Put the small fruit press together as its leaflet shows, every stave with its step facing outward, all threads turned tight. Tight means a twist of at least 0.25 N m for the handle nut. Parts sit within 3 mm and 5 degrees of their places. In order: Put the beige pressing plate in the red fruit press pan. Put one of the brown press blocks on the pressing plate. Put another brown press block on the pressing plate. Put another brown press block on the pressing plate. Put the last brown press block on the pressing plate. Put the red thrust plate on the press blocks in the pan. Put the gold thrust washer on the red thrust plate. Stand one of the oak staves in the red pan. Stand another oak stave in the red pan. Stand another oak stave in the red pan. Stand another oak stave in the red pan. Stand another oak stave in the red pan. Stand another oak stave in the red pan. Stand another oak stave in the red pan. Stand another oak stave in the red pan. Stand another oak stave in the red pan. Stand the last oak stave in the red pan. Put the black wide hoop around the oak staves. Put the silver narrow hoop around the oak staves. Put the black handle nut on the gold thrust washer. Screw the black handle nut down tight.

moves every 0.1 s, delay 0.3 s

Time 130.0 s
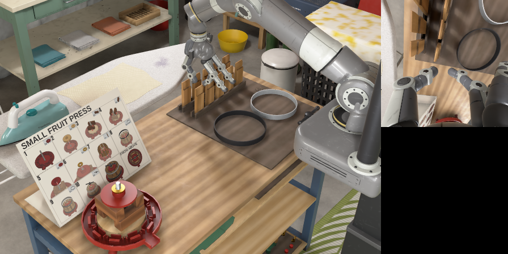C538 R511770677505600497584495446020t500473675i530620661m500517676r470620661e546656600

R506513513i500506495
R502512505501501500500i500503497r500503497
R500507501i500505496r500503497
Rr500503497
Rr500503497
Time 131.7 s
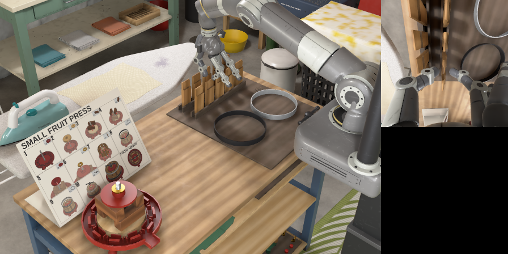C538 R519776695504600497575495434023t500476676i530624657m500522678r470621660e550669613

hold
hold
R500505500
R500510500
R501515500
R501517500t500504500m500496500
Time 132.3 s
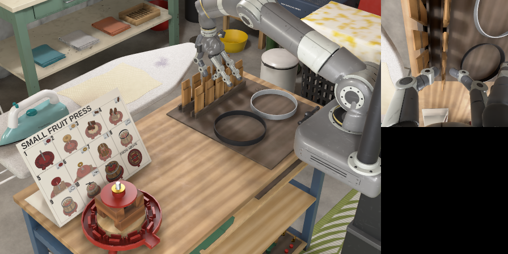C538 R519776695504600497575495434023t500476676i530624657m500522678r470624657e550669613

R500515500t500505500m500495500
R499512500t500505500m500495500
R500507500t500505500m500495500
Rt500505500m500495500
Rt500505500m500495500
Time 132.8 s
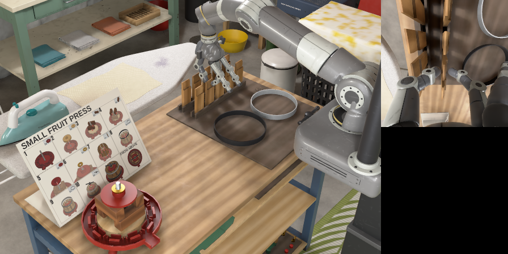C538 R519783695504600497575495434016t500479676i530624657m500518678r470624657e550673614

Rt500505500m500495500
Rt500505500m500495500
Rt500504498i500499501m500493497r500498501
Rt500508496i500495504m500485493r500493506
Rt500512494i500493506m500479489r500493506
Ri500493506r500492506
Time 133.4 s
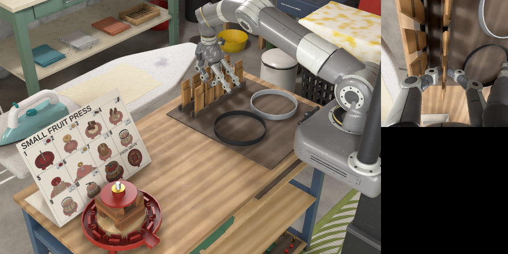C538 R519784695504600497575495434005t500485676i530624657m500513679r470624657e550674614

Rt500513494i500492506m500479490r500492506
R500500500i500492506r500492506
R500496500i500492506r500492505
R500490500i500492505r500492505
R500479500i500494504r500492505
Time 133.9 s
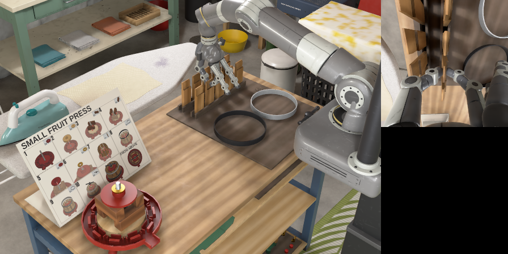C538 R519784695504600497575495434002t500486675i530616664m500511678r470615665e550674614

R500469500i500497502r500492505e506480497
R500457500i500497502r500492504
R501449499i500498501
R498448493499498500500
R495453487499496500500r500497501
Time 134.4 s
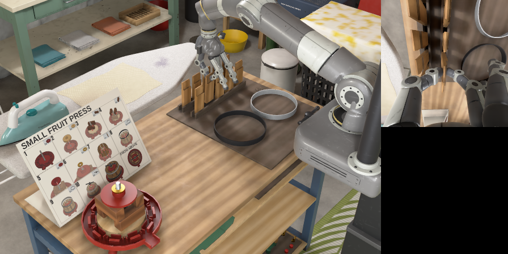C538 R519775695504600497575495434002t500486675i530606671m500511678r470603673e551668613

R490465477499493500500i500498501
R486478466499490500500
R482492455499486499500
R479502447498484499500
R478507444498483499500i500498501
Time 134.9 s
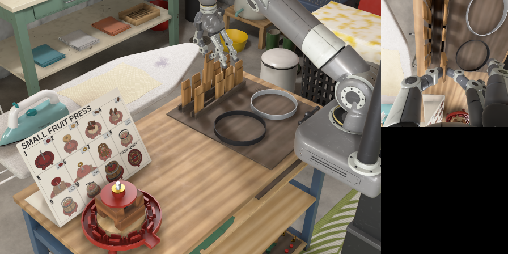C538 R517749689503600497579496439002t500486675i530604673m500511678r470595676e553652605

R478508444498483500500
R478508444498483500500
R478508445498483500500
R477508445498484499500
R478508445499484499500
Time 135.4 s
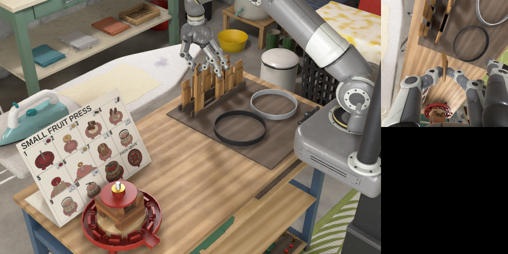C538 R507749664504600496592495462002t500486675i530601674m500511678r470595676e551640588

R478508444499483500500
R478508444498483500500
R478508444498483499500
R477508445498483499500
R478508445498483499500
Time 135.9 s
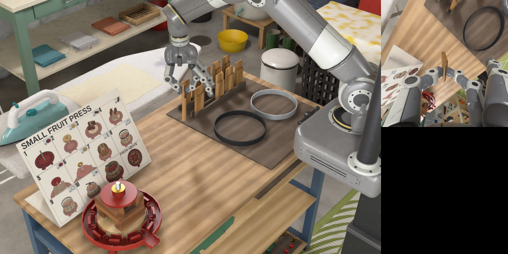C538 R493753630506600496600494497002t500486675i530601674m500511678r470595676e549635573

R478508444499484499500
R478508445499484500500
R478508444499483500500
R478508445499483499500
R478508444498483499500e491511483
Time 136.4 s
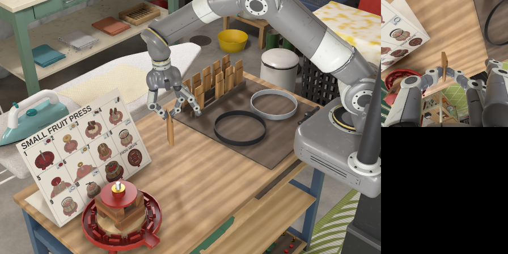C538 R480757600509599495595493529002t500486675i530601674m500511678r470595676e545635560

R478508445499484499500e490512484
R479508448499484499500e490514482
R481507454499486500500
R485507461499489500500
R490509474499492500500
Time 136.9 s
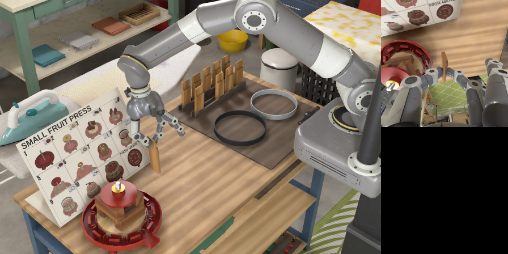C538 R467761569512599497581492559002t500486675i530601674m500511678r470595676e540641550

R494512484499495500500
R497513493
R499512498
R500507500500500501500
hold
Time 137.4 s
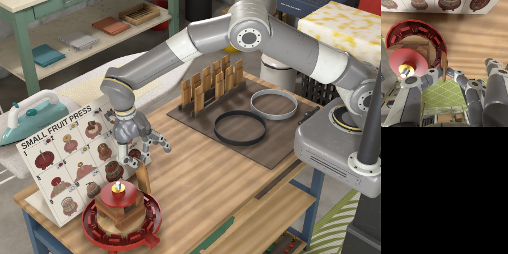C538 R460765551514599498568492573002t500486675i530601674m500511678r470595676e535649542

hold
R499501498
R498503496
R497505495500500499500
R498506496
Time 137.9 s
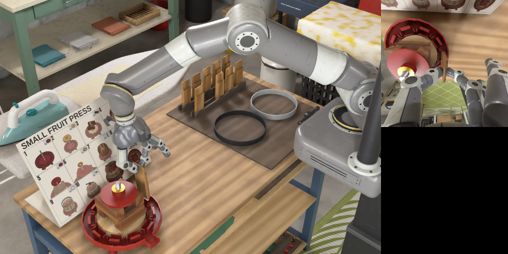C538 R459769550513599498567492574002t500486675i530601674m500511678r470595676e534650542

R499507498
R499506500
R499504501
R498502502
R499502502500500501500
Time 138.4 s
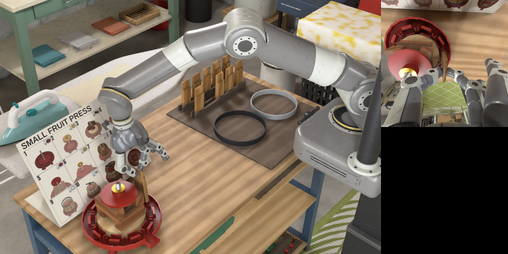C538 R458771548514599499567491574002t500486675i530601674m500511678r470595676e533653541

R500502501501500502500
R502502500502500502500
R503503498502500503500
R504505497503500503500
R505506496503500503500
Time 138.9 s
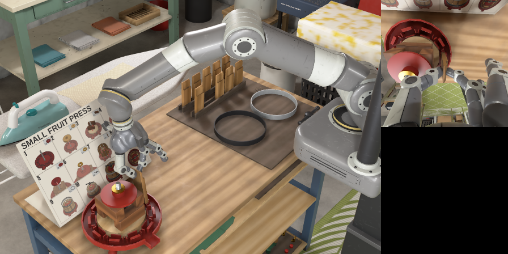C538 R457772548513599499567492574002t500486675i530601674m500511678r470595676e532653541

R505508494503500504500
R505508495503500503500
R503505497502500502500
hold
hold
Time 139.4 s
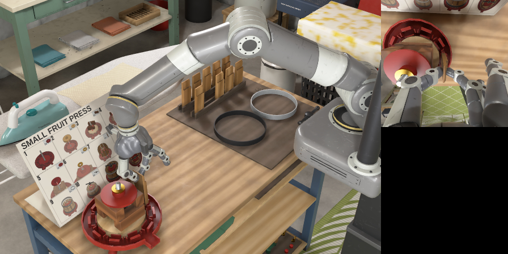C538 R459774547508600503568492573002t500486675i530601674m500511678r470595676e535650537

R501500500t500509496i500499500m500484493
R501499500t500503499m500494498
Rt500499500i500501500m500501500
Rt500498500i500501500m500502500
Rt500497500m500503500
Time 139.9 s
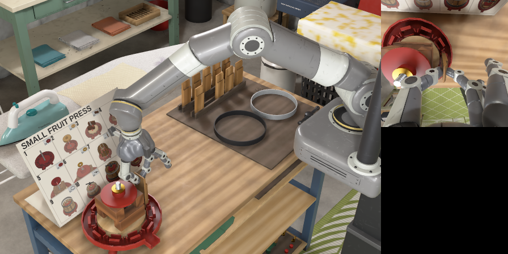C538 R460776546505600506568492573002t500486675i530600674m500512678r470595676e536649535

Rt500496500m500503500
R500501500
Rt500498500i500510494m500503500r500512494
R500500500t500499500i500513492r500517491
R500496500t500499500i500513491r500517490
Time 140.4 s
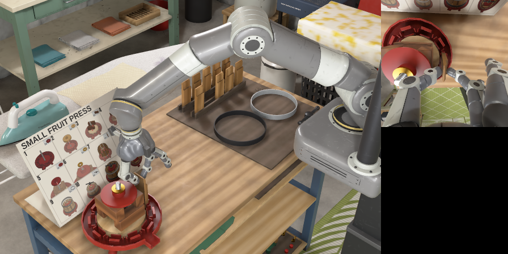C538 R460776546505600506568492573010t500482676i530601674m500516678r470595676e536649535

R500490500i500510493r500516489
R501481501i500508493r500513490
R501475502i500510492r500510492
R502478509500503500500
R505486519500506500500t500496500m500504500
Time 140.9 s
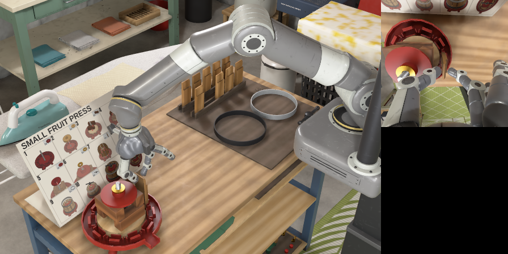C538 R460772546505600506568492573014t500480676i530616664m500518678r470616664e536648535

R507495532499509500500i500501499r500502499
R509501543499512500500
R511503552499515501500t500498500i500501499
R513504557499517501500i500502498
R514503559499517501500
